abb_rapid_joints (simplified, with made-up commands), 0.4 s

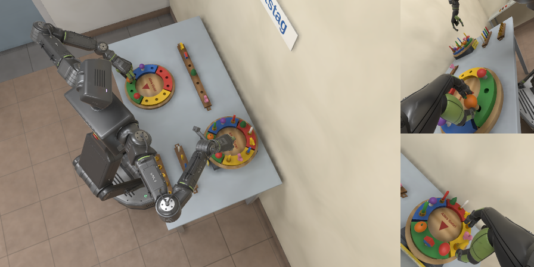R joints 59 111 -64 132 69 -49 44, 350 -431 235, 5 -1 -100, 99 -15 5, 60, tips 15 9 125, 24 84 126, 6 84 125, -10 40 66, -21 39 60. L joints 40 93 -80 124 140 -28 -93, 274 256 82, 8 -26 -96, -30 92 -27, 27, tips 15 -26 124, 24 -68 125, 6 -67 125, -10 -43 56, -22 -41 51. Torso joints 453. Base. Camera -72 -722 1712, 24 26 -93, 74 -67 1
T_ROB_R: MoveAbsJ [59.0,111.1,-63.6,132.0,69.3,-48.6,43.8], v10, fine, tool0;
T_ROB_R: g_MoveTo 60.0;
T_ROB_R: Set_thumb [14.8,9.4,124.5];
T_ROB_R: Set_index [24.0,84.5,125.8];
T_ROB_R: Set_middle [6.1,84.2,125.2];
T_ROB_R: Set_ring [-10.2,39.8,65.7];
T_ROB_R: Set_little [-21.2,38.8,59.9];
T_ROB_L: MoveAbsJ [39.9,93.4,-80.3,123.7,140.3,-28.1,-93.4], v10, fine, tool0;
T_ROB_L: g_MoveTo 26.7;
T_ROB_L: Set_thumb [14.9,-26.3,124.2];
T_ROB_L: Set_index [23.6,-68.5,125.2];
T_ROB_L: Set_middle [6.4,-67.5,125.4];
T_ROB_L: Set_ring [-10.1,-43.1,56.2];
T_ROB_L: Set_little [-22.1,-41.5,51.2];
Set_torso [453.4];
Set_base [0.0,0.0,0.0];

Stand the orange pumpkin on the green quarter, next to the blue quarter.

T_ROB_R: g_MoveTo 60.4;
T_ROB_R: Set_thumb [14.9,9.4,124.5];
T_ROB_R: Set_index [24.0,84.6,125.8];
T_ROB_R: Set_middle [6.0,84.9,125.3];
T_ROB_R: Set_ring [-10.2,39.9,65.0];
T_ROB_R: Set_little [-20.9,38.7,59.9];
T_ROB_L: MoveAbsJ [39.8,92.2,-82.4,120.7,149.4,-29.1,-103.6], v30, fine, tool0;
T_ROB_L: g_MoveTo 11.8;
T_ROB_L: Set_thumb [15.1,-34.8,122.3];
T_ROB_L: Set_index [23.0,-64.7,124.4];
T_ROB_L: Set_middle [6.4,-62.7,123.7];
T_ROB_L: Set_ring [-10.3,-42.7,56.3];
T_ROB_L: Set_little [-21.6,-41.4,51.8];
